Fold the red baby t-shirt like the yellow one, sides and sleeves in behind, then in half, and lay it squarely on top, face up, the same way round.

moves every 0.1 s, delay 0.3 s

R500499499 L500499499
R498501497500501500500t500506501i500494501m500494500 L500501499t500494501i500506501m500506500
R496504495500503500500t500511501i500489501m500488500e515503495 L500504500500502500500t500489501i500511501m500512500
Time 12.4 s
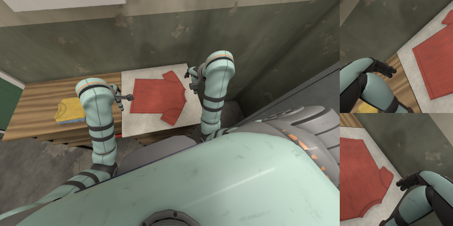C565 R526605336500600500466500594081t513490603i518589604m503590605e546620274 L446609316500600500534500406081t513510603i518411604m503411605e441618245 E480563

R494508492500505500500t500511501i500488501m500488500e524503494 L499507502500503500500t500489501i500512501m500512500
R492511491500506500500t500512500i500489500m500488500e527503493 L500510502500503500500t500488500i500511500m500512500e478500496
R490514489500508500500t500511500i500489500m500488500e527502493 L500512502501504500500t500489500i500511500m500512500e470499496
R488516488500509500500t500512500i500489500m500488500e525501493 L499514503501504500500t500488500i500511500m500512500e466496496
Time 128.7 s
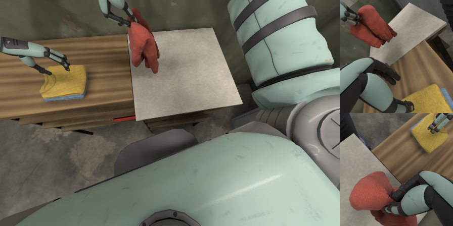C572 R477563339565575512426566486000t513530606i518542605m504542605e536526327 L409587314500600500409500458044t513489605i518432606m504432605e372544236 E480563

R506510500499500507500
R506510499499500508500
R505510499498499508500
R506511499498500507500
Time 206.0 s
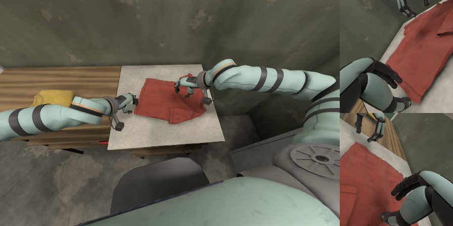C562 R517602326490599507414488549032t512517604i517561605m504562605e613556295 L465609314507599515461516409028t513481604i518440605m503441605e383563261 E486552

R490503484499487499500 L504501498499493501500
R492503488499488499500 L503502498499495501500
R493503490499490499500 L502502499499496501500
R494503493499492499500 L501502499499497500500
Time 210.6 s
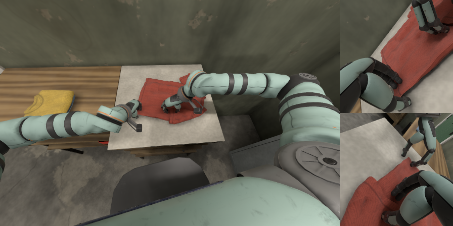C562 R508617314507600500400507507026t512520604i517559605m504558606e600563305 L469618312502599511483511402022t512478605i518444605m503444605e391573266 E486552

R503498499t500503500i500496500m500494499 L500500502499500500500t500494500i500506500m500506500
R502498499t500503500i500495500m500494499 L500499501t500494500i500506500m500506500
R502499499t500503500i500495500m500495500 L501499502t500494500i500506500m500506500
R502499499t500504500i500495500m500496500 L501499502499500500500t500493500i500506500m500506500
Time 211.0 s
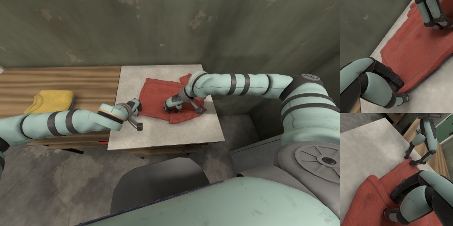C562 R509617314506600500400506507017t512524604i517554605m504552605e601563304 L469618313502600509483509402009t513472605i518450606m503450606e391571267 E486552

R503499499t500504500i500495500m500496500 L500499501t500493499i500507499m500506499
R503499498t500504500i500495500m500495500 L500499501t500492499i500507498m500506499
R503498498500500501500t500504500i500495500m500495500 L500499501499500500500t500491498i499505498m500502499
R502498499t500504500i500494500m500495500 L501499501t501484495i498510497m501504498
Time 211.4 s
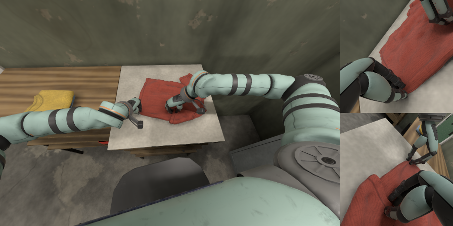C562 R510617314506600500400506507007t513527604i517549605m504547605e602563303 L469618314502600508483508402000t513467606i518455606m503456606e392571267 E486552

R502499499t500504500i500494499m500495500 L501499502t503475491i498515494m501508496
Rt500504500i500494499m500496500 L500499501t503473489i498517492m501510495
Rt500504500m500497500
Rt500505500 Li499517492
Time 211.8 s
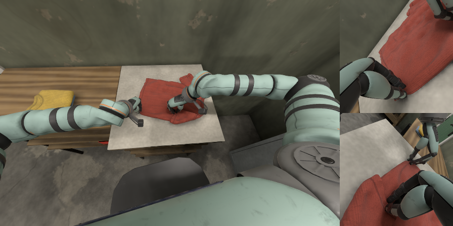C562 R511617314505600500400505507000t513532604i517542605m504541605e604562302 L469618315502600507483507402000t511466606i517456606m503457606e392570268 E486552

Rt500506499
Rt500507499
Rt501508499 Li497515493
Rt502512496i499494498m500496498
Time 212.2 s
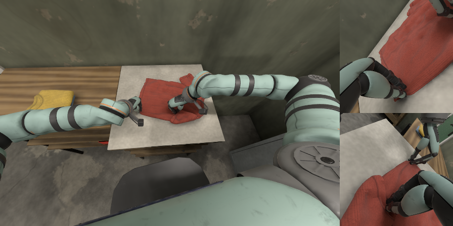C562 R512617314505600500400505507000t512533605i518540605m504539606e604562302 L469618315502600507483507402000t511466606i519458605m502458606e392570268 E486552

R500497499t503520492i499489495m500493496 L500498499
R500495499500501500500t503525489i498485492m501492495 L500496499499500501500
R500493499t504524490 L500494499
R500491499500502501500 L500493499
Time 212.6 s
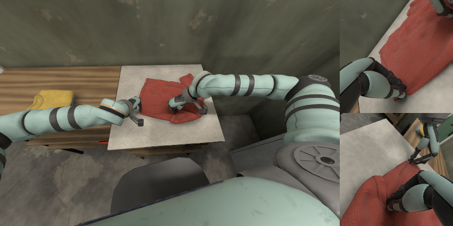C562 R512617314505600500400505507000t511536605i517540605m503538606e604562302 L469618315502600507483507402000t511466606i518458605m502458606e392570268 E486552

R500490498i498487493 L499492498
R501490497500502501500 L499491498499500500500
R501489497501504501500 L500491499
R501489497501506502500i497488494 L500491499499500500500
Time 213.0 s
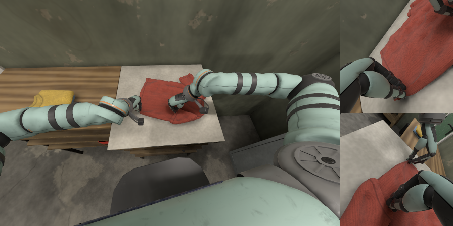C562 R512614314504600500400504509000t510539604i518538604m502538606e605560302 L469615315501600506483506402000t511466606i518458605m502458606e392568269 E486552

R501490497500507502500t502497501i499504502m501503500 L500491498
R501490496500507501500 L500492498499500500500
R502491496500506501500 L499492498
R502492495500506501500t502499500 L499493498
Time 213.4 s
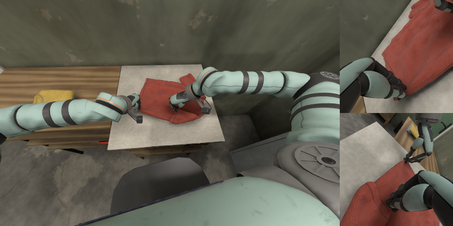C562 R512610313502600500402502517000t511540604i519539605m502539605e607558301 L469612315501600504483504402000t511466606i518458605m502458606e392566270 E486552

R501493496500505501500 L500494499
R501495497500503501500t501499500i501501501m500501500 L500495499499500500500
R501497498t501499500
hold
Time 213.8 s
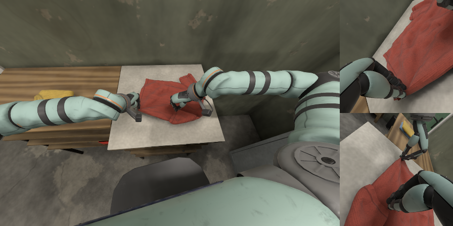C562 R513606311500600500403500526000t511538605i518541605m503541606e608557300 L469609315501600504483504402000t511466606i518458605m502458606e392564270 E486552

Rt501500499i500499500
hold
hold
Rt500501499
Rt500501500
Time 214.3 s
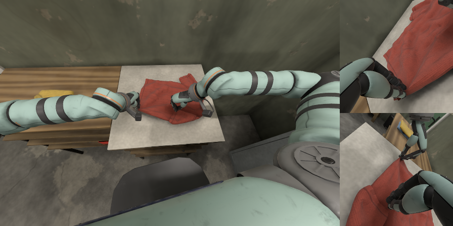C562 R513606311500600500404500527000t511538604i519543606m503542605e609556299 L469609315501600503483503402000t511466606i518458605m502458606e392564270 E486552

hold
Rt500501500
Rt500500499
Rt500499500i501500500
hold
Rt500501500i500499500
Rt500500499
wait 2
Rt500501500
R499499499
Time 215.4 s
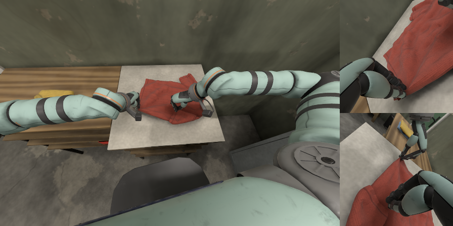C562 R513606311500600500404500527000t511538603i519542606m503542605e609556299 L469609315501600503483503402000t511466606i518458605m502458606e392564270 E486552

R499500499t500502500e498501500 Le501497498
Re498499498 L499499499e501495496
Re498497496 Le502495494
Rt500500499e498496496 L500501498e503495493
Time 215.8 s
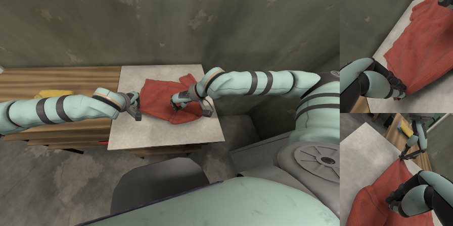C562 R513607311500600500404500527000t511538603i519542606m503542606e608557299 L469610315501600502483503402000t511466606i518458605m502458606e392564270 E486552

Re498495495 Le504493492
R500500499t500501500m500499500e497495494 Le504492491
Rt500501500e497494493 Le504491491
Re497493493 Le505490491
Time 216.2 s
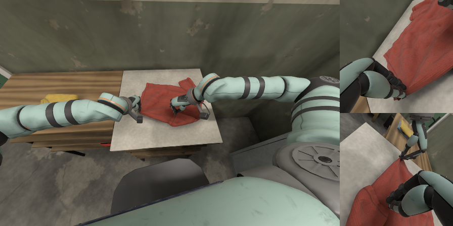C560 R512614315500600500404500527000t511538603i519542606m503542606e607562301 L468617318501600503483503402000t511466606i518458605m502458606e392567271 E486552

Re496492493 Le505490491
Re496492493 Le505489492
Re496492493 Le505489492
Re496492493 L500499499e506489493
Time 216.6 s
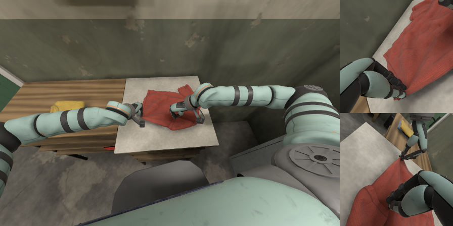C558 R511624319500600500404500527000t511538603i519542606m503542606e605568303 L467627323501600502483503402000t511466606i518458605m502458606e393573272 E486552

R500498499e496492494 L500498499e506489494
Re496492495 Le505491494
Re497493496 Le504492495
Re497495497 Le503493497
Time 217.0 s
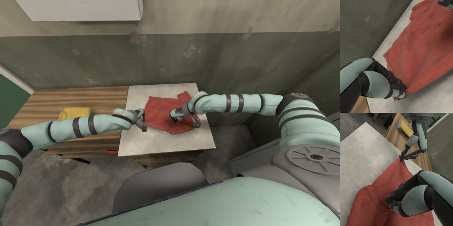C556 R510634324500600500404500527000t511538603i519542606m503542606e602574304 L465637327501600502483503401000t511466606i518458605m502458606e394578273 E486552

R500498499e498496498 L500498499e503495498
Re498497499 L500497499e502496498
Le501498499
hold
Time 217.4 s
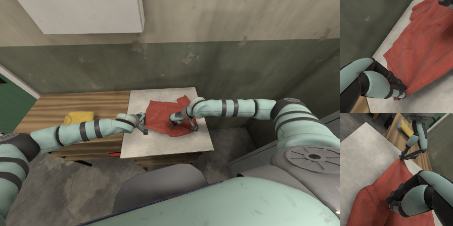C555 R509640326500600500404500527000t511538603i519542606m503542606e601578304 L465643329501600502483503401000t511466606i518458605m502458606e395581273 E486552

hold
hold
hold
hold
hold
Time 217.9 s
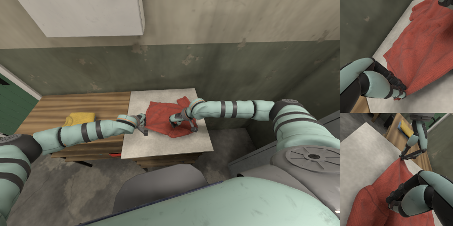C555 R509641326500600500404500527000t511538603i519542606m503542606e601578304 L465644329501600502483503401000t511466606i518458605m502458606e396581273 E486552

hold
hold
hold
hold
hold
hold
hold
Rm500499499
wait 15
Ri499498500
R500498499500501499500t500499500i499500500m500501500
R500497499500503499500t500489502i501509502m499511502
R501497500500505499500t500475502i501524502m499524502
R502497500499507499500t500470501i501528500m500529500
R502497499499509498500t500477499i500523499m501521498
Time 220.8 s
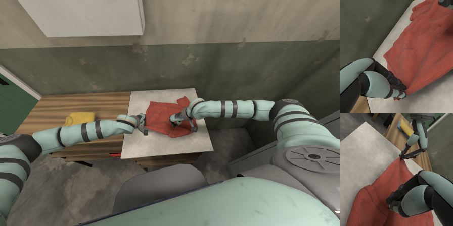C555 R509640326501600500404501529000t511535603i519543606m502544606e601578304 L465643329501600503483503401000t511466606i518458605m502458606e396581273 E486552

R502497499499510498500t501488499i499516497
R502497500499510498500i499506498
R503497500498511497500i499502499
R503497500498513497500
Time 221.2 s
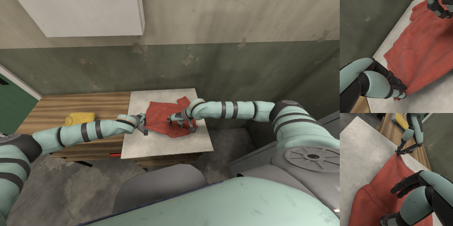C555 R510640326503600498409503541051t511507604i519571607m503572605e601579303 L465643329501600503483503401000t511466606i518458605m502458606e395581273 E486552

R503497500499513497500t501501500i499499500m501500500
R503498500498514497500
R503498500498515497500
R504498500498515497500
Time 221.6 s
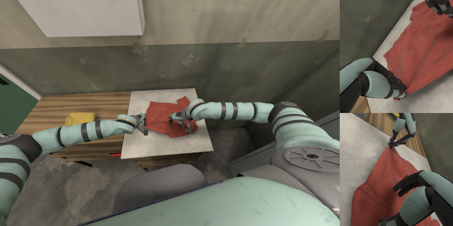C555 R512639327507600494418509557054t512506604i518572606m503573605e600581303 L465643329501600503483503401000t511466606i518458605m502458606e396581273 E486552

R504498500498515497500
R504498500498516497500
R504498500497517497500
R504499500497517497500
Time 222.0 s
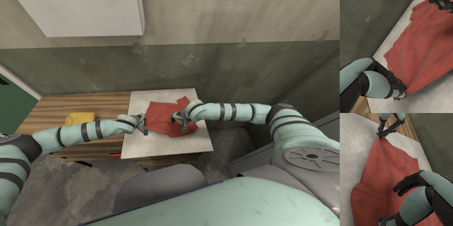C555 R514639327509599489434514574053t513507604i518572606m504573605e598583303 L465643329501600503483503401000t511466606i518458605m502458606e396581273 E486552

R504499500497516498500
R504500500496516499500
R504501501496517499500
R504501501496516499500
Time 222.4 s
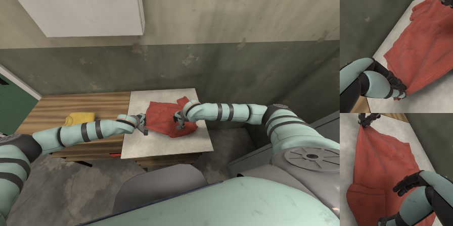C555 R516639327509598482456520588053t513507604i518572606m504573605e596584304 L465643329501600503483503401000t511466606i518458605m502458606e396581273 E486552

R504501500496515499500
R504501500497514499500
R504501500497513499500
R503501500497513499500
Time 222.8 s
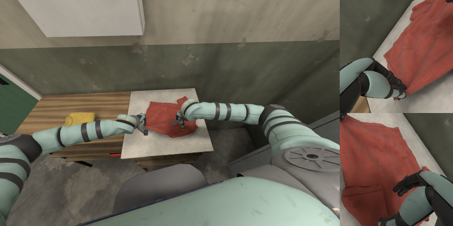C555 R517640328504596474479527594053t513507604i518572606m504573605e594586304 L465643329501600503483503401000t511466606i518458605m502458606e396581273 E486552

R503502500498512499500
R502502499498510499500
R502501499498509499500
R502500499498508499500
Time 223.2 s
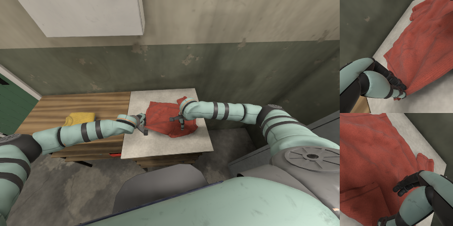C555 R519641328500595469499531595053t513507604i518572606m504573605e593586305 L465643329501600503483503401000t511466606i518458605m502458606e396581273 E486552

R502500499498507499500
R502500499499505500500
hold
hold
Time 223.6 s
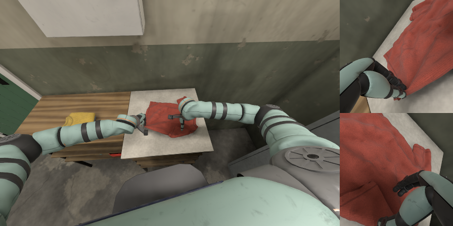C555 R520642328497594466511534593053t513507604i518572606m504573605e592587305 L465643329501600503483503401000t511466606i518458605m502458606e396581273 E486552

R500499498500501500500
R501500497
R502501496500502500500
R502502495
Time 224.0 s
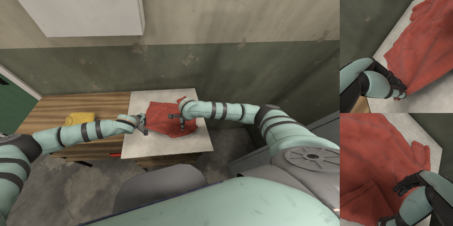C555 R520642328495594466514534593053t513507604i518572606m504573605e592587305 L465643329501600503483503401000t511466606i518458605m502458606e396581273 E486552

R502503495500502500500
R502503495500503500500
R501504495500503500500
R501505495500502499500
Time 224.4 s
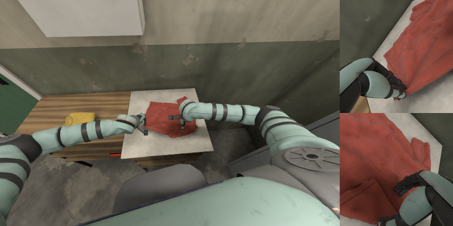C555 R521644326494594466516535592053t513507604i518572606m504573605e593588304 L465643329501600503483503401000t511466606i518458605m502458606e396581273 E486552

R500506495
R499507495500501500500
R498505495
R498502494
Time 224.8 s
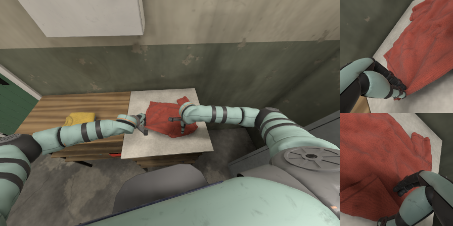C555 R521647324494594466519535592053t513507604i518572606m504573605e593589303 L465643329501600503483503401000t511466606i518458605m502458606e396581273 E486552

R498500493
R497499492
R497499492
R498498492
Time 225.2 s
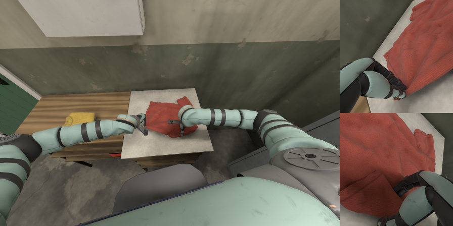C555 R520649322493594466520535592053t513507604i518572606m504573605e592591302 L465643329501600503483503401000t511466606i518458605m502458606e396581273 E486552

R498498493
R498498494
R499498495
R499498496
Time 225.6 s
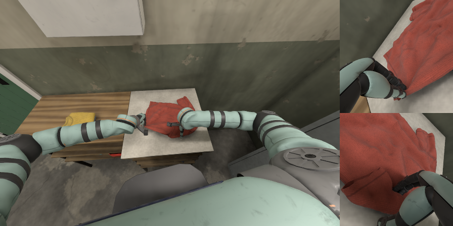C555 R519648319493594466520535592053t513507604i518572606m504573605e592592302 L465643329501600503483503401000t511466606i518458605m502458606e396581273 E486552

hold
hold
hold
R500499500t500506500i500496500m500495500
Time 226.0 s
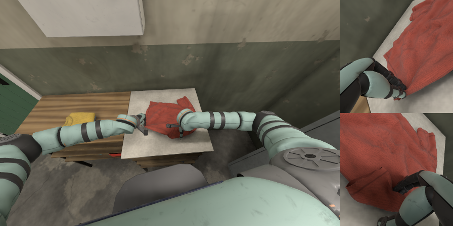C555 R519648318493594466520535592053t513507604i518572606m504573605e591592302 L465643329501600503483503401000t511466606i518458605m502458606e396581273 E486552

R500499501501500500500
R500499502i500496500m500495500
R501500502501500500500t500504500i500495500m500495500
R501500501t500504500i500495500m500495500
R500500501t500504500i500495500m500495500
R500500501501500500500t500504500i500494500m500495500
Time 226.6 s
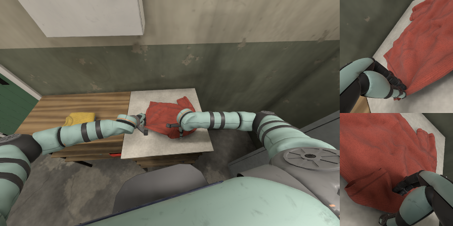C555 R519648319494594467520534592043t513512604i518568606m504568605e591592302 L465643329501600503483503401000t511466606i518458605m502458606e396581273 E486552

R500499501t500504500i500494500m500495500
R501499502t500504500i500494500m500495500
R501500502501500499500t500504500i500493500m500495500
R500500501t500504500i500493499m500495500
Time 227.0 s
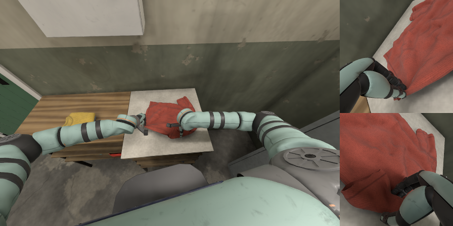C555 R519649320493594468520533592032t513516604i518561606m504561605e591592302 L465643329501600503483503401000t511466606i518458605m502458606e396581273 E486552

R500500501501500500500t500504500i500493499m500495500
R501500502t500504500i500494500m500495500
R501499502501500500500t500504500m500495500
R500499501t500504500i500496500m500495500
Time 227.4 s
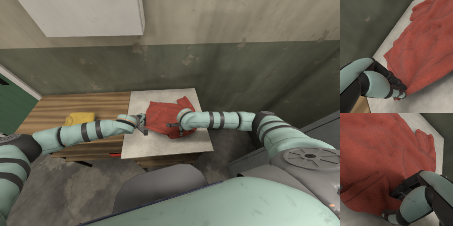C555 R519650321494595469520532593021t513521604i518553605m504555605e591592302 L465643329501600503483503401000t511466606i518458605m502458606e396581273 E486552

R500500501t500504500i500494500m500495500
R500500502501500500500t500505500i500494500m500495500
R501500502t500505500i500494499m500495500
R501500501t500505500i500493498m500495500
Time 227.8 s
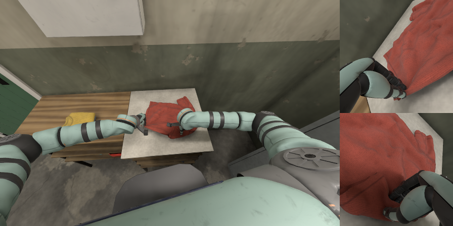C555 R520650322494595470520531593011t513525604i518547605m504549605e591592302 L465643329501600503483503401000t511466606i518458605m502458606e396581273 E486552

R500499501501500500500t500505500m500495500
R500499500t500506500m500495500
Rt500507500m500495500
Rt500505499i499497499m500499499
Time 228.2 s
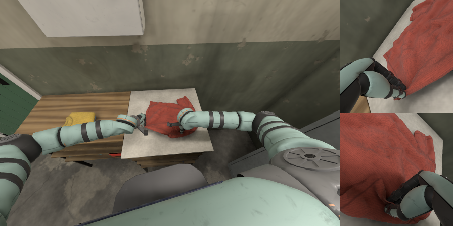C555 R520651323494595471520530593001t513529605i518541605m504544606e591592301 L465643329501600503483503401000t511466606i518458605m502458606e396581273 E486552

Rt501513496i499491497m500496498
R500498499t502521492i498487494m500493496
R500496499501499500500t502525489i497484492m501491495
R501495498502498499500
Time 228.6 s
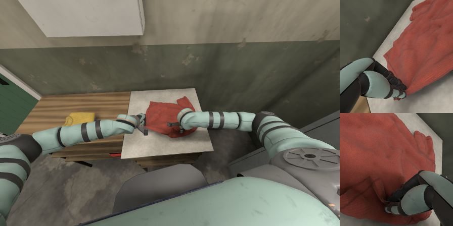C555 R520651323494596471520530593000t513530606i518542605m504541606e591592301 L465643329501600503483503401000t511466606i518458605m502458606e396581273 E486552

R501493497503496499500m502493496
R501492497503496500500
R501491496504495500500
R502491495505494499500
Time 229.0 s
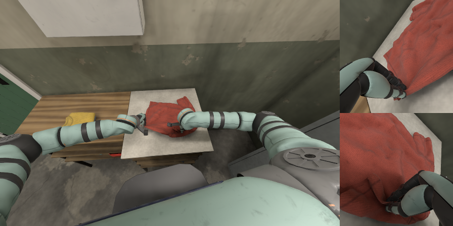C555 R520650323496596473518528594000t513532605i518541605m502539605e592592301 L465643329501600503483503401000t511466606i518458605m502458606e396581273 E486552

R502491494505492499500
R502491493504490500500
R502491492504489500500
R501492492504489500500
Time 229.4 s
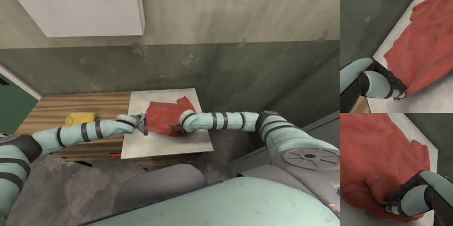C555 R521646322498598479510521597000t513532605i518541605m503539605e594590301 L465643329501600503483503401000t511466606i518458605m502458606e396581273 E486552

R501493493504490500500
R501494493504491500500
R501495494503493500500
R501496496502495500500
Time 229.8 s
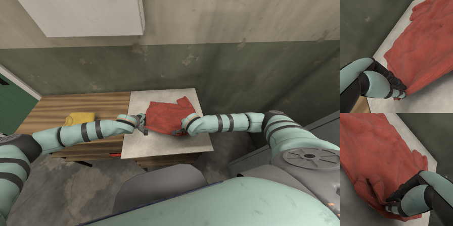C555 R522643319501599485493515599000t512532605i518541605m503539605e598588300 L465643329501600503483503401000t511466606i518458605m502458606e395581273 E486552

R501497497501497500500
hold
hold
hold
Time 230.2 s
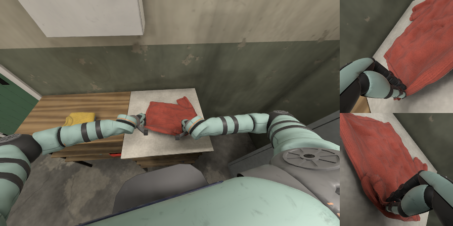C555 R522642317503599490483511598000t512532605i518540605m503539605e600587299 L465643330501600503483503401000t511466606i518458605m502458606e396581273 E486552

hold
R500499497501497501500
R501499495501494501500
R502499494502492501500
R502499493502491501500
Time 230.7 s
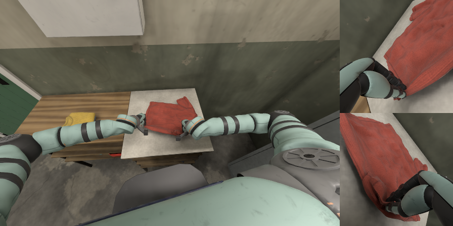C555 R523642317502599490481510598000t512532605i518540605m503539605e601587299 L465643329501600503483503401000t511466606i518458605m502458606e396581273 E486552

R503499493502489501500
R503499493503487501500e510488498
R503500492503486501500e511488498
R503500491503486502500e511489496
